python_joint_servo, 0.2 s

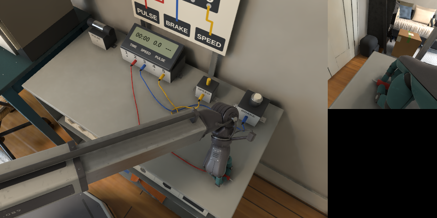R joints 11 76 310 -37 -100 161, 731 -273 -1, 14 -41 -90, -95 -31 -1, 0, tips 18 37 104, 19 57 103, 7 32 75, -8 29 69, -17 30 59. Torso joints 577. Base. Camera 456 -329 827, 29 42 -86, 79 -61 -3
arm.servo_j([0.191, 1.332, 0.310, -0.640, -1.745, 2.813])
arm.gripper.move(0.000)
arm.move_thumb(0.018, 0.037, 0.104)
arm.move_index(0.019, 0.057, 0.103)
arm.move_middle(0.007, 0.032, 0.075)
arm.move_ring(-0.008, 0.029, 0.069)
arm.move_little(-0.017, 0.030, 0.059)
torso.move(0.577)
base.move(0.000, 0.000, 0.000)

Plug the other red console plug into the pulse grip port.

arm.servo_j([0.166, 1.346, 0.293, -0.641, -1.741, 2.814])
arm.move_thumb(0.018, 0.041, 0.101)
arm.move_index(0.020, 0.052, 0.100)
arm.move_middle(0.007, 0.032, 0.072)
arm.move_ring(-0.008, 0.029, 0.065)
arm.move_little(-0.016, 0.031, 0.058)
